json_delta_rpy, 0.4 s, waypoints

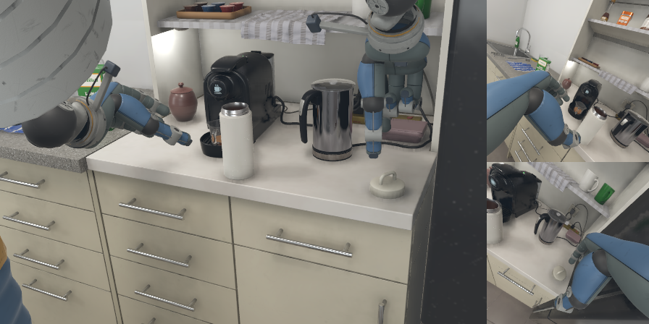R 726 -589 1075, -2 0 -100, 97 -26 -2, 72, tips 27 8 198, 27 142 199, 11 70 120, -18 65 106. L 764 -160 1080, 56 -63 -54, -80 -59 -14, 100, tips 27 -12 198, 37 -138 200, 7 -138 200, -22 -139 194. Camera -227 -475 1445, 90 15 -41, 13 -99 -6

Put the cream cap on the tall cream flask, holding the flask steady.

{"right": {"position": {"x": 73.8, "y": -30.3, "z": -55.4}, "rotation": {"roll": -0.1, "pitch": -0.7, "yaw": -6.3}, "thumb": {"thumb_x": 0.0, "thumb_y": 0.0, "thumb_z": -0.1}, "index": {"index_x": -0.2, "index_y": -0.7, "index_z": 0.3}, "middle": {"middle_x": -0.2, "middle_y": 0.0, "middle_z": 0.5}, "ring": {"ring_x": 0.0, "ring_y": 0.0, "ring_z": 0.1}}, "left": {"position": {"x": 41.7, "y": -64.0, "z": -48.1}, "rotation": {"roll": -25.0, "pitch": -8.4, "yaw": 15.2}, "thumb": {"thumb_x": 0.1, "thumb_y": 0.4, "thumb_z": 0.0}, "index": {"index_x": 0.0, "index_y": 0.4, "index_z": 0.0}, "middle": {"middle_x": -0.1, "middle_y": 0.6, "middle_z": 0.0}, "ring": {"ring_x": 0.0, "ring_y": 0.2, "ring_z": 0.0}}}
